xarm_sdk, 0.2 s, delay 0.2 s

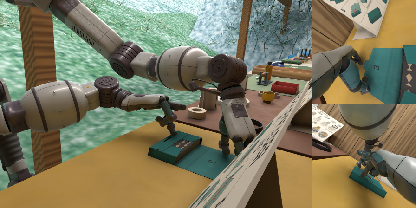R 654 281 38, 65 8 -76, 75 8 65, 0, tips 82 107 103, 26 60 154, 9 54 93. L 853 281 5, 0 13 -99, -73 67 9, 30, tips 24 -23 135, 24 -92 136, 8 -54 93. Base. Camera 1030 -337 335, -55 78 -28, 81 59 5
right.set_servo_cartesian([654.3, 281.0, 37.7, 139.4, -0.5, 96.8])
right.set_gripper_position(0)
right.move_thumb(82.2, 107.2, 103.2)
right.move_index(25.9, 59.7, 153.5)
right.move_middle(8.6, 54.0, 92.8)
left.set_servo_cartesian([853.3, 281.5, 4.8, 174.7, 5.4, -133.1])
left.set_gripper_position(212)
left.move_thumb(23.8, -23.2, 134.8)
left.move_index(24.3, -92.4, 136.2)
left.move_middle(8.2, -54.0, 92.9)
base.move(0.0, 0.0, 0.0)

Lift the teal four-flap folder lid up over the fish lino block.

right.set_servo_cartesian([655.1, 280.4, 29.6, 139.8, -0.2, 96.8])
right.move_thumb(34.2, 52.2, 96.2)
right.move_index(27.9, 51.8, 149.5)
right.move_middle(8.6, 54.0, 92.7)
left.set_servo_cartesian([851.7, 282.1, 2.5, 174.6, 5.4, -133.2])
left.set_gripper_position(218)
left.move_thumb(24.3, -22.5, 135.0)
left.move_index(24.2, -93.1, 136.6)
left.move_middle(8.3, -54.1, 93.0)
base.move(0.1, -0.1, 0.0)
